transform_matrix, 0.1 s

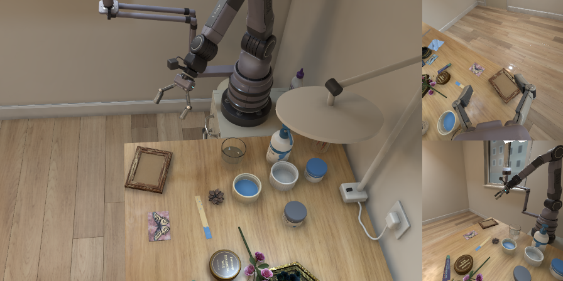R 344 -336 266, 55 -52 -65, -67 -74 3, 80. Camera 1204 -399 1232, -60 14 -79, 12 99 8
matrix: 0.497 -0.671 0.550 0.344 -0.422 -0.741 -0.522 -0.336 0.758 0.027 -0.652 0.266; gripper: 0.080

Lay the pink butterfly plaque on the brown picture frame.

matrix: 0.570 -0.560 0.601 0.383 -0.367 -0.828 -0.424 -0.346 0.735 0.020 -0.678 0.226; gripper: 0.077
